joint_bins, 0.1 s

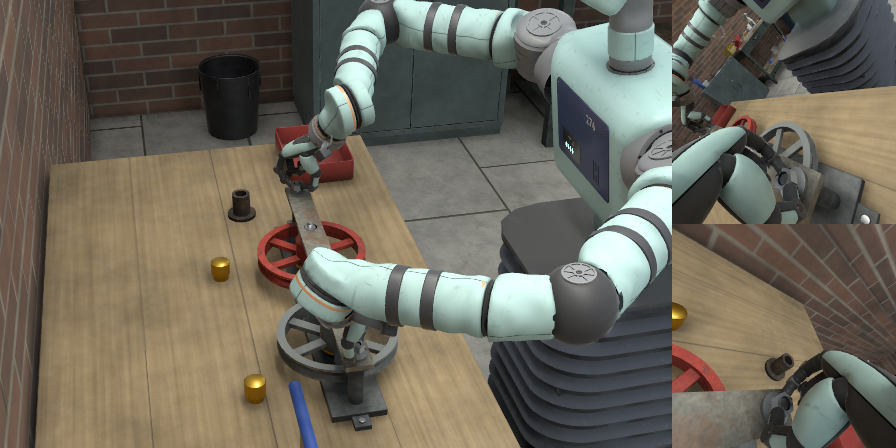R joints 83 61 -75 114 96 -123 159, 517 -221 100, 0 1 -100, 70 -71 -1, 7, tips 15 26 90, 15 53 92, 6 38 52. L joints 77 61 -65 77 155 -101 -57, 518 224 101, 0 0 -100, 45 89 0, 7, tips 15 -26 90, 15 -54 92, 6 -38 53. Torso joints 217. Base. Camera 767 1246 970, -18 -83 -53, -98 21 0

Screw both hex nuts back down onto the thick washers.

129 127 127 126 131 127 130 0 128 130 127 128 128 127 128 128 128 129 127 128 127 129 126 128 0 128 128 128 128 128 128 128 128 128 128 128 128 128
